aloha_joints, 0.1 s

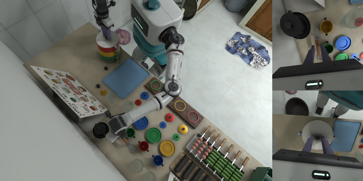R joints 124 29 -98 115 121 -86 70, 338 -77 190, -1 0 -100, -22 97 1, 36. L joints 96 55 -92 53 -89 95 -75, 541 516 91, 0 0 -100, -95 -30 0, 26. Torso joints 278. Base. Camera 568 676 1045, -23 -34 -91, -88 48 4
[1.682, 0.961, -1.600, 0.919, -1.555, 1.657, -1.306, 0.20, 2.167, 0.504, -1.707, 2.001, 2.116, -1.504, 1.218, 0.28, 0.278, 0.000, 0.000, 0.000]

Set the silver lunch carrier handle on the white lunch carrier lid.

[1.641, 0.968, -1.602, 0.929, -1.553, 1.616, -1.302, 0.20, 2.188, 0.527, -1.664, 1.931, 2.154, -1.591, 1.116, 0.28, 0.278, 0.000, 0.000, 0.000]
